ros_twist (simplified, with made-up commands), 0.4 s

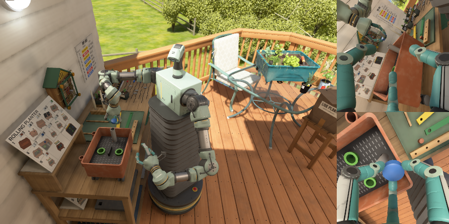R 432 -175 1101, 7 -21 -98, -98 15 -10, 35, tips 0 -25 146, 23 13 146, -22 13 146. L 391 156 1076, -11 -99 0, -86 10 -50, 67, tips 0 42 146, 36 -21 147, -36 -21 146. Base. Camera 751 900 1999, -47 -64 -61, -81 58 1

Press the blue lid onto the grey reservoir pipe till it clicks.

right_twist: {linear: {x: 0.031, y: 0.069, z: -0.035}, angular: {x: -0.03, y: -0.02, z: 0.00}}
right_gripper: {position: 0.021}
right_thumb: {thumb_x: 0.000, thumb_y: 0.000, thumb_z: 0.000}
right_index: {index_x: 0.000, index_y: 0.000, index_z: 0.000}
right_middle: {middle_x: 0.000, middle_y: 0.000, middle_z: 0.000}
left_twist: {linear: {x: 0.000, y: 0.001, z: 0.000}, angular: {x: 0.00, y: 0.00, z: 0.00}}
left_gripper: {position: 0.067}
left_thumb: {thumb_x: 0.000, thumb_y: 0.000, thumb_z: 0.000}
left_index: {index_x: 0.000, index_y: 0.000, index_z: 0.000}
left_middle: {middle_x: 0.000, middle_y: 0.000, middle_z: 0.000}
cmd_vel: {linear: {x: 0.000, y: 0.000}, angular: {z: 0.000}}
